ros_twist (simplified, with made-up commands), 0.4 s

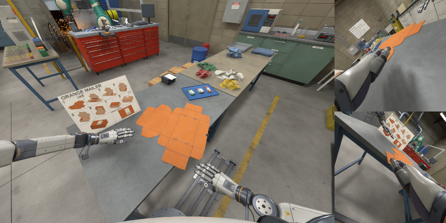R 260 -221 801, 23 24 -94, 66 68 33, 30, tips 55 104 74, 27 143 97, 4 153 102, -17 145 97, -40 123 85. L 502 270 818, 14 -36 -92, -34 86 -39, 30, tips 56 -104 74, 26 -143 97, 4 -153 102, -18 -145 97, -40 -121 88. Base. Head -2 45. Camera 131 -4 1460, 71 -3 -70, -4 -100 0

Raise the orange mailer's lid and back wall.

right_twist: {linear: {x: -0.016, y: 0.003, z: -0.003}, angular: {x: 0.01, y: -0.01, z: 0.01}}
right_gripper: {position: 0.029}
right_thumb: {thumb_x: 0.000, thumb_y: 0.000, thumb_z: 0.000}
right_index: {index_x: 0.000, index_y: 0.000, index_z: 0.000}
right_middle: {middle_x: 0.000, middle_y: 0.000, middle_z: 0.000}
right_ring: {ring_x: 0.000, ring_y: 0.000, ring_z: 0.000}
right_little: {little_x: 0.000, little_y: 0.000, little_z: 0.000}
left_twist: {linear: {x: 0.002, y: 0.017, z: -0.003}, angular: {x: -0.01, y: -0.01, z: -0.04}}
left_gripper: {position: 0.030}
left_thumb: {thumb_x: 0.000, thumb_y: 0.000, thumb_z: 0.000}
left_index: {index_x: 0.000, index_y: 0.000, index_z: 0.000}
left_middle: {middle_x: 0.000, middle_y: 0.000, middle_z: 0.000}
left_ring: {ring_x: 0.000, ring_y: 0.000, ring_z: 0.000}
left_little: {little_x: 0.000, little_y: 0.000, little_z: 0.000}
cmd_vel: {linear: {x: 0.000, y: 0.000}, angular: {z: 0.000}}
head: {pan: 0.00, tilt: 0.00}
